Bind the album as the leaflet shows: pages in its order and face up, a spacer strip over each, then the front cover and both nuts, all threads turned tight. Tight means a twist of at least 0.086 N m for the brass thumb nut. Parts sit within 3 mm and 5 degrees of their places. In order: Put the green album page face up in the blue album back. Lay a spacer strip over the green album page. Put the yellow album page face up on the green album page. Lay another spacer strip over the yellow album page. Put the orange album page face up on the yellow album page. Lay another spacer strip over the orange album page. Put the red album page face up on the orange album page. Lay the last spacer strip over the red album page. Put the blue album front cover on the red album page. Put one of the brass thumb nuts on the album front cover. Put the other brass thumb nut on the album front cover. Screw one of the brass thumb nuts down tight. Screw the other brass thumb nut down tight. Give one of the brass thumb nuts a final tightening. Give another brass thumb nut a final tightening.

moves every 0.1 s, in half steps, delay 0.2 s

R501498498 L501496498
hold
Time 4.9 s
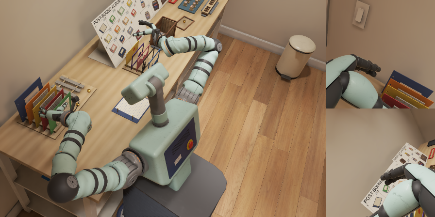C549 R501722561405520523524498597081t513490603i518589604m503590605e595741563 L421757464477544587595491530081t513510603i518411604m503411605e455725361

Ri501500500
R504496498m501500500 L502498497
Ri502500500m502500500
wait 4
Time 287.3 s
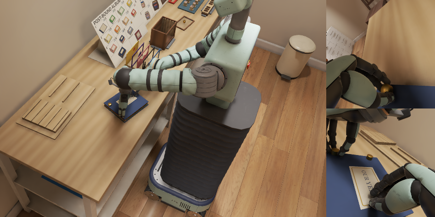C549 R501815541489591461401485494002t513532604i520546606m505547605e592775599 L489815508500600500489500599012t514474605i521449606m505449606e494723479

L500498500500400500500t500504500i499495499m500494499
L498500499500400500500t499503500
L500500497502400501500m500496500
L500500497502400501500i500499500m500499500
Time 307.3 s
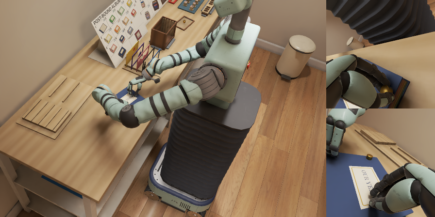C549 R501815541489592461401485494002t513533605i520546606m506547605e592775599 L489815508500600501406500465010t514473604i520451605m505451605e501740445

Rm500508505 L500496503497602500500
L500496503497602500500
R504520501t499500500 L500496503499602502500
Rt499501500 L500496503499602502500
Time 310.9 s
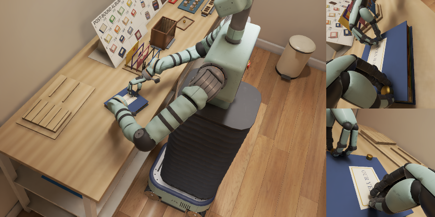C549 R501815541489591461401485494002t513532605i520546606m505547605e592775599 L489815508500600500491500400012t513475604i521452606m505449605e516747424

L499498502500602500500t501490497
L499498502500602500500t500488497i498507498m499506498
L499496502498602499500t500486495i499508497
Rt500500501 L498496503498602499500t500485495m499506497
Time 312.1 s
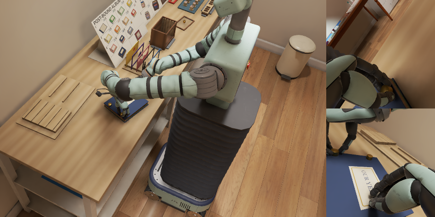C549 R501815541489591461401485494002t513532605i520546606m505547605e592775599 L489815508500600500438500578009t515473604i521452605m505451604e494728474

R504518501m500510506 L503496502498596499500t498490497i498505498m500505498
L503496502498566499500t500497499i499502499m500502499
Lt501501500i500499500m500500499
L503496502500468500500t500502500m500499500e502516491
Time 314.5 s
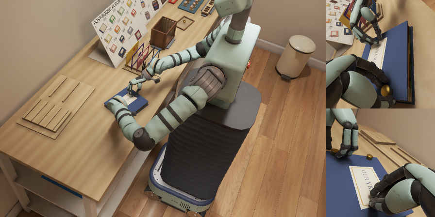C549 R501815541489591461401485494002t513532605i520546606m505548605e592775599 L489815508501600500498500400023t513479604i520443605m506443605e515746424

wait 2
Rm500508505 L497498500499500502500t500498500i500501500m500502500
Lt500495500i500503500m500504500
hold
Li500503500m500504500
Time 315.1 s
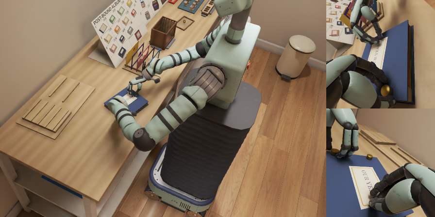C549 R501815541489591461401485494002t513532605i520546606m505547605e592775599 L489815508500600500498500400022t513478604i520444605m506444605e515746424

Rt499500500m500508505 Lt500496500i500503500m500504500
Lt500501500i500503500m500504500
Li500503500m500504500
Li500504500m500499500
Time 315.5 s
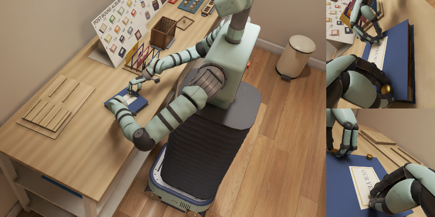C549 R501815541489591461401485494002t513532605i520546606m505547605e592775599 L489815508500600500498500400014t513474605i520447605m506448605e515746424

Rm500508505 Lt500499500i499500500m500501500
Lt500492498i499502499m500503498
Lt501487496i499504498m499506497
Rm500507505
Lt501487496i499506498m499506498
Lt501486496i498507498m500507498
Rt501500500 L500498503500508500500
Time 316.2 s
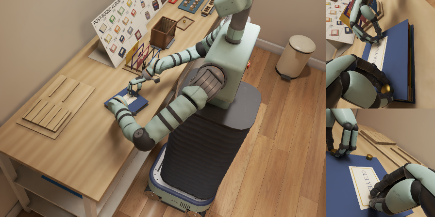C549 R501815541489591461401485494002t512532605i520546606m505546605e592775599 L489815508500600500498500400011t513473604i520449605m505451604e515746424

L500500500499548502500t501486495
Rm500508504 L500500500499588502500t501485495m500506497
Rm500508504 L499500502498604499500t501484494i499508497m499507496
L499498502500608497500t502482494i499509497m499509496
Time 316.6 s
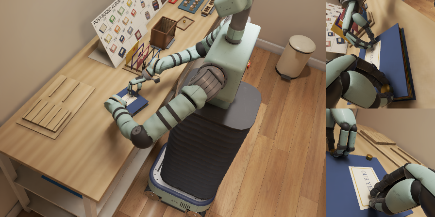C549 R501815541488591461401485494002t513532605i520546606m505547606e592775599 L489815508499600500464499407010t513473604i519449605m505451605e510744429

L500498500498610499500t502480492i499510496m499509495
L499498502498602499500m500509496
L499496502498562499500
L500496500497522500500t501480492
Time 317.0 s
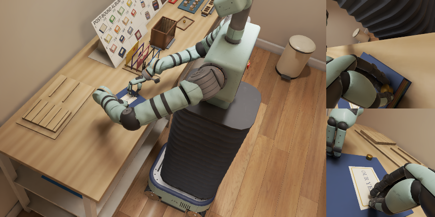C549 R501815541489591461401485494002t513532605i520546606m505547605e592775599 L489816508500600501411500454009t513472604i520449605m504451604e502740443

Lt500483494i498509497m500507497
hold
L500498500500506500500t501481493i498510497m500509496
L500498500500546500500t501480492i498510496
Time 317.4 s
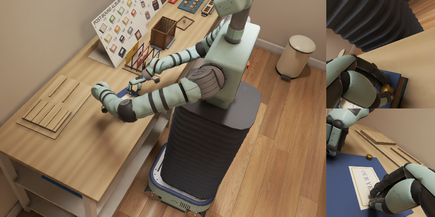C549 R501815541489591461401485494002t513532605i520546606m505547605e592775599 L489815508500600500404500471010t513472604i520449605m505451605e499738450

L500498500499580502500
L499498502499558502500
L497498500500522500500
L498498499500504500500
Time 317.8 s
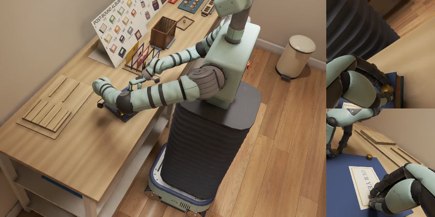C549 R501815541489591461401485494002t513532605i520546606m505547605e592775599 L489815508500600501400500508010t513472604i520449605m506451605e497735458

hold
L498498499499506502500
L500498500499546502500
L500498500500580500500
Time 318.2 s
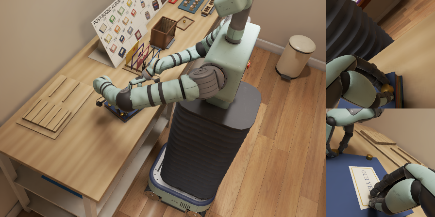C549 R501815541489591461401485494002t513532605i520546606m505547605e592775599 L489815508500600501401500514010t513472604i520449605m506451605e496735461

L498498499498558499500
hold
hold
L498498499
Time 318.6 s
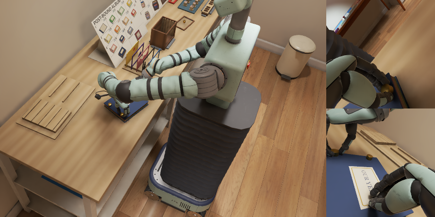C549 R501815541489591461401485494002t513532605i520546606m506547605e592775599 L489815508501600500414500552010t512472604i520449605m506451605e495731469

L498498499500508500500
L498498499502546501500m499510495
L500498500502580501500
L499496502499558502500
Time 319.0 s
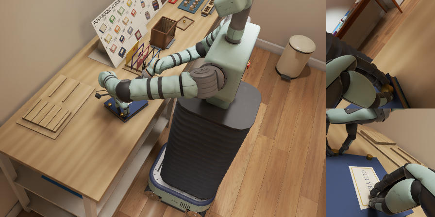C549 R501815541489591461401485494002t513532605i520546606m505547605e592775599 L489815508501600501419500558010t512472604i520449604m506451605e495731470

L497496500497520500500
L498498499500504500500
hold
hold
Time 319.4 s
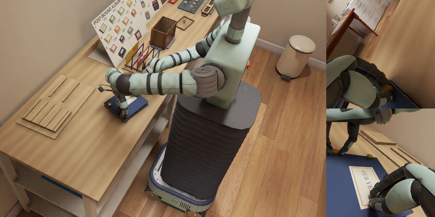C549 R501815541489591461401485494002t513532605i520546606m505547605e592775599 L489815508500600500443500582010t512472604i519449604m505451605e494727475

L500498500500546500500
Rm499506505 L499498502500584500500e497476523
L499496502500560500500
Rm500506504
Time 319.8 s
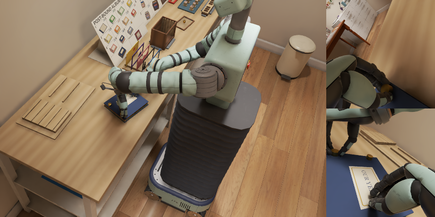C549 R501815541489591461401485494002t513532605i520546606m505547605e592775599 L489816508501600500464500593009t512472604i519449604m505451605e494726477

L500496500500502500500
hold
Lt502485495i499507498m500508496
Lt501495499i500502500m500503499
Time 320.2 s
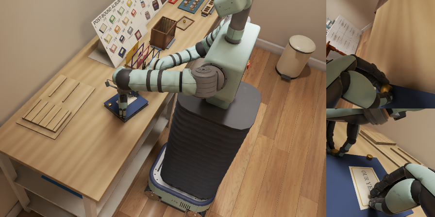C549 R501815541489591461401485494002t513532605i520546606m505547605e592775599 L489815508501600500481500598010t512472604i520449605m505451605e494724479

Lt500501500i500499500m500499500
Lt500501500i500499500
Lt500501500i500498500m500498500
Lt500502500i500498500m500498500
Lt500504500i500496500m500496500
Li500497500m500496500
Li500499500m500496500
Rm499507504 Lm500497500
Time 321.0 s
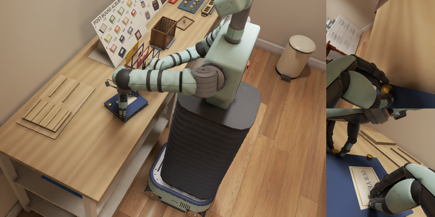C549 R501815541489591461401485494002t513532605i520546606m505547605e592775599 L489815508500600500481500598017t512476604i520446605m505447605e494724479

L500498500500492500500i500499500
L500498500500454500500
L500498500500414500500
L498498499500396500500
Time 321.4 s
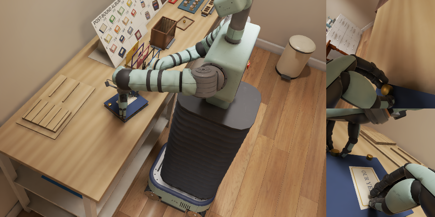C549 R501815541489591461401485494002t513532605i520546606m505547605e592775599 L489815508500600500479500598022t512478604i520444605m505443605e494724479

Rm500506504 L498500499500392500500
L501500498502390501500
L501498498502390501500
Rt499500500 L501498498503392500500
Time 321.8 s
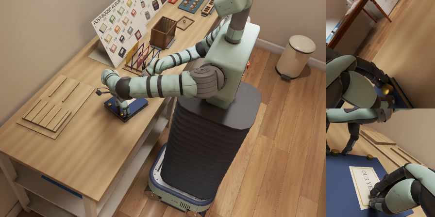C549 R501815541489591461401485494002t513532605i520546606m505547605e592775599 L489815508500600500419500558023t512478604i520443605m505443605e495730471

L498498499503390500500
L498498499501390498500e537538402
L500498500501390498500
L500498500502392501500
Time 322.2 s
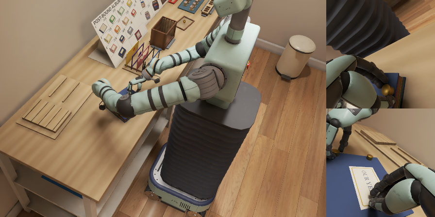C549 R501815541489591461401485494002t513532605i520546606m505547605e592775599 L489815508499600500402499478023t512478604i520443605m505443605e498737452

L500498500502392501500
L503498500502390501500
L502498501503398502500
Rm501506505 L500498503504438501500
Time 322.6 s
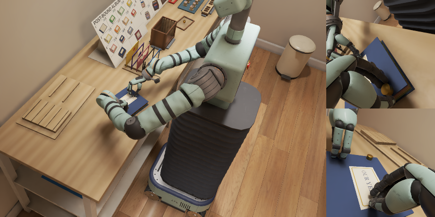C549 R501815541489591461401485494002t513532605i520546606m505547605e592775599 L488815508500600499451499413023t512478604i520443605m505443605e508743432

L502498504504480501500
L503498502502496501500
hold
L499498502
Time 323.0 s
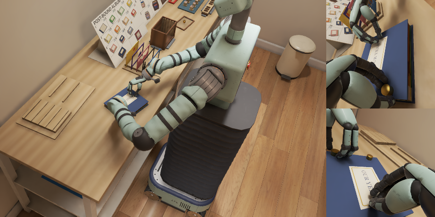C549 R501815541488591461401485494002t513532605i520546606m506547605e592775599 L489815508500600500498500400023t512478604i520443605m505443605e515745424

Rm500507504
hold
Rm499507504
L499498502t500497500i500502500m500503500
Lt500495500i500504500m500505500
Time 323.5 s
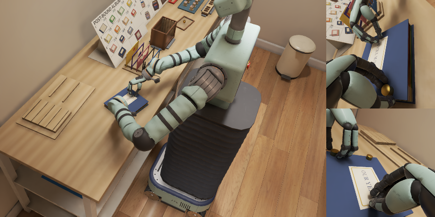C549 R501815541489591461401485494002t512532605i520546606m506547605e592775599 L489815508500600500498500400023t512478604i520443605m505443605e515745424

Lm500505500
Rm500507504 L499498502t500496500i500504500m500505500
Lt500501500i500504500m500505500
Li500504500m500505500
Li500499500m500505500
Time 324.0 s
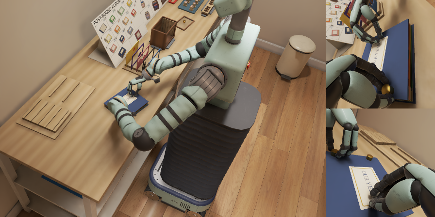C549 R501815541489591461401485494002t512532605i520546606m505547605e592775599 L488815508500600500498500400014t512474605i520447605m505449605e515745424

Lt501494499i500502500m500502499
Lt502485496i499506498m500505497
Rt501500500 Lt502482494i499508497m499507495
Lt501486496i499506498m499506497
Lt501485495i499507497m499506496
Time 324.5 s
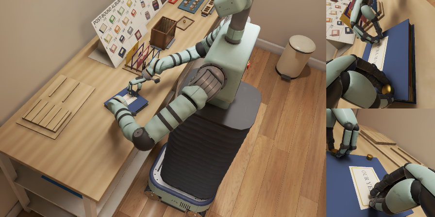C549 R501815541489591461401485494002t512532605i520546606m505547605e592775599 L488815508500600500498500400011t513474604i520449605m505451605e515746424

L499498502500506500500m500506497
L499498502500530500500t502485495
L499498502498554499500t502484494i498508497
L500498503498564499500t501483494m500507497
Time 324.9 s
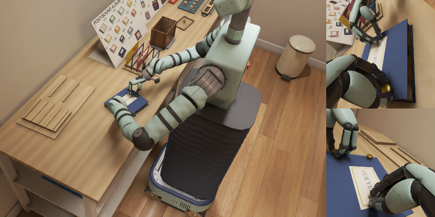C549 R501815541489591461401485494002t513532605i520546606m505547605e592775599 L488815508500600500493500400009t512473604i521449605m505452604e515745424

Rm500507505 L502496501500562500500t501481493i498510497m500508497
Rt499500500 L500496500500540500500t501480492i498511496m500509496
hold
hold
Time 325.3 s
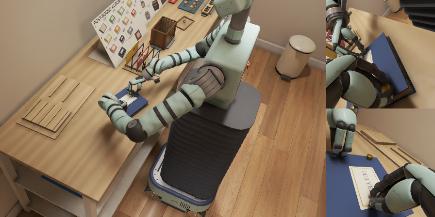C549 R501815541489591461401485494001t513532605i520546606m505546605e592775599 L488815508500600501451500413009t513472604i521449605m505452605e508743431

Rm500508505
L502496501500508500500
L502498501498546499500
L500498500497580500500
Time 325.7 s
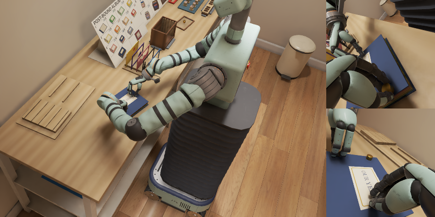C549 R501815541489591461401485494002t512532605i520546606m505546605e592775599 L488815508500600501448500415009t513472604i521449605m505452605e508743433

Rm500508505 L500496500500558500500
Rm500509505 L500496500500520500500
hold
hold
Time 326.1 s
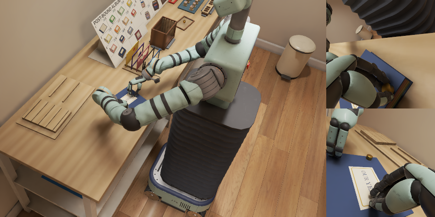C549 R501815541489591461401485494001t512532605i520546606m505546605e592775599 L488815508500600501418501442009t514472604i521449605m505452605e502741442

L501498498499548502500
L500498500499586502500
R503518502 L498496499497560500500
L498496499497520500500
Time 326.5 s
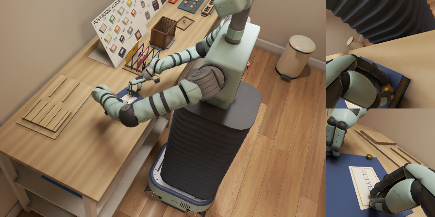C549 R501815541489591461401485494002t512532605i520546606m505547605e592775599 L488815508500600501406500465009t514472604i521449605m505452605e500739446

Lt499481492m499509496
L498496496500500500500
hold
hold
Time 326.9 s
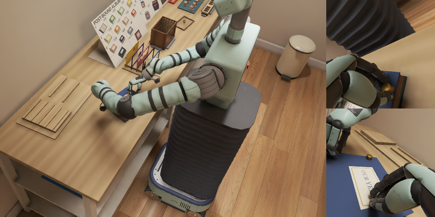C549 R501815541489591461401485494002t512532605i520546606m505547605e592775599 L488815508500600500402500482008t513471604i521448605m504452605e498737453

L500498500500546500500
L500498500500584500500
L497496500499560502500
hold
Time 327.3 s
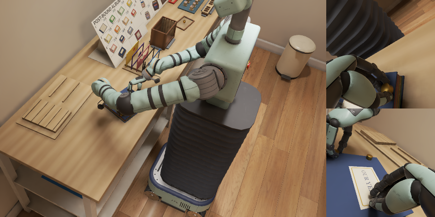C549 R501815541489591461401485494002t512532605i520546606m505547605e592775599 L488815508501600500400500505008t512471604i521449605m504452605e497736457

hold
L500498497500500500500
Rm500508504
L498496499500508500500
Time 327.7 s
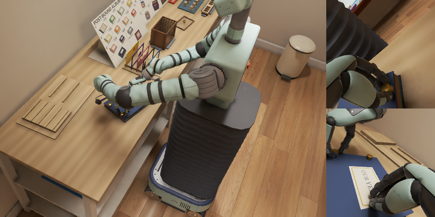C549 R501815541489591461401485494002t512532605i520546606m506547605e592775599 L488815508500600500403500523008t512471604i521448605m504452605e496734463

L498498499502546501500
L498498499502578501500
L498496499499558502500t502481492i497514495m500509495
Rt500499500
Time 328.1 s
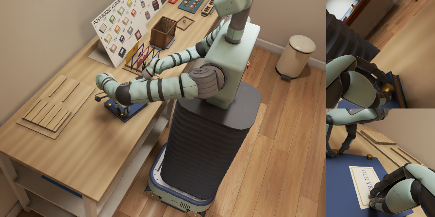C549 R501815541489591461401485494002t512532605i520546606m506547605e592775599 L489815508500600501411500546007t510471603i520448605m504453605e495732467

L498498496500504500500
Rm499506504
hold
L498498499500500500500t504480492i498514495m501506497
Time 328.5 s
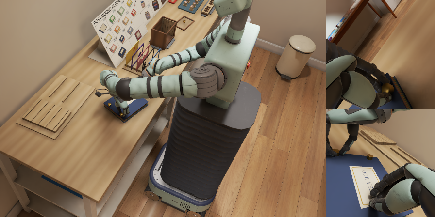C549 R501815541489591461401485494002t512532604i520546606m506548605e592775599 L488816508500600500420500561007t510471603i520449605m504455604e495730472

hold
Rm499505504
hold
Lt504483494i498512496m500505498
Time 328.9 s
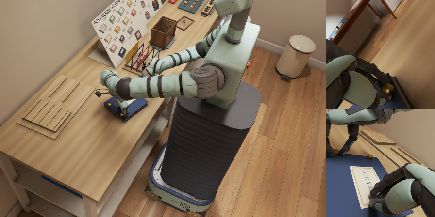C549 R501815541489591461401485494003t512532604i520546606m505548605e592775599 L489816509501600499421501561007t510471603i520449605m505454604e495730472

Lt501493498i499505498m500502499
L498496496t500501500i500499500m500499500
Rm500505504 L497496498502498501500
L497496498t500501500i500498500m500498500
Rm500505504 Lt500501500i500498500m500498500
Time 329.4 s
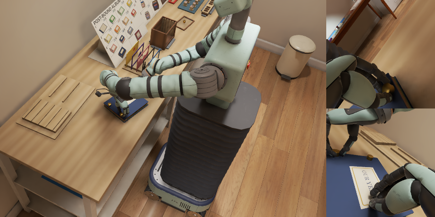C549 R501815541489591461401485494003t512532604i520546606m505548605e592775599 L489815508500600499421501561010t510473604i520448605m505453605e495730472

Rm500505504 Lt500504500i500496500m500495500
Lt502506500i500495500m500490499
Li500497500m501490499
Lt502502500
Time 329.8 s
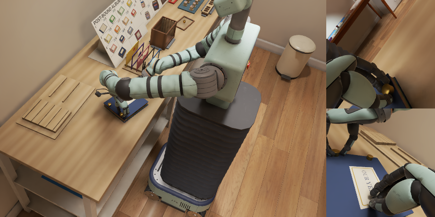C549 R501815541489591461401485494002t512532604i520546606m505547605e592775599 L488815508500600499420501561014t510475604i521446605m505450605e495730472

L502498501502498501500m501498500
L502498501502468501500m500501501
L502498501500428500500
L500500500501408498500
